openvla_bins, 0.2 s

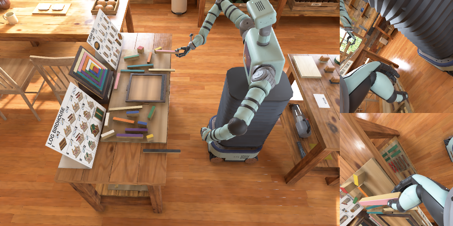R 50 -468 1805, -99 12 -9, 1 65 76, 14, tips 12 25 104, 18 51 105, 2 52 105. L 230 161 1630, -13 56 82, -2 82 -57, 39, tips 12 -13 104, 18 -65 106, 3 -65 106. Base. Camera 2048, -1 -60 -80

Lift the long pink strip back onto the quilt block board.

122 144 129 138 123 118 0 128 128 128 128 128 128 128 128 128 128 128 128 128 128 128 122 128 128 128 128 128 128 128 128 128 128 128 128
